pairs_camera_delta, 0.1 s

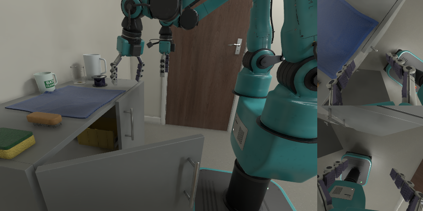R 30 -163 848, -3 93 38, 19 -37 91, 116. L -126 -102 642, -21 79 58, 79 -21 57, 91. Camera 1044, 3 -93 -37

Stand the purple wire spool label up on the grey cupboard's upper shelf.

R: position x=+0 y=+0 z=+0 | L: position x=-43 y=-28 z=+50 rotation rx=+2.2 ry=-3.5 rz=+0.8 grip=+2
